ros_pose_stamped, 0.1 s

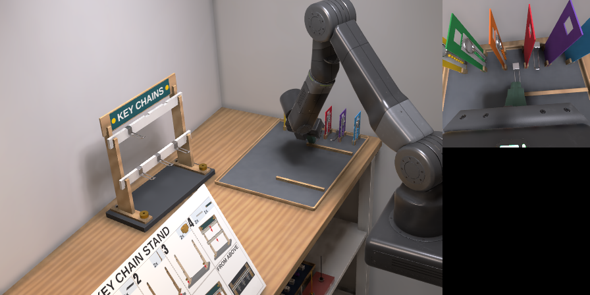R 517 -341 23, 0 -54 -84, -100 1 0, 0. Base. Camera -242 1352 1107, 47 -72 -51, -86 -51 -8
pose: {position: {x: 0.5167, y: -0.3414, z: 0.0234}, orientation: {x: 0.673, y: -0.683, z: 0.201, w: 0.201}}
gripper: {position: 0.0000}
base: {forward: 0.0000, left: 0.0000, turn_left: 0.000}

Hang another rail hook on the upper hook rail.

pose: {position: {x: 0.5166, y: -0.3430, z: 0.0324}, orientation: {x: 0.673, y: -0.684, z: 0.200, w: 0.200}}
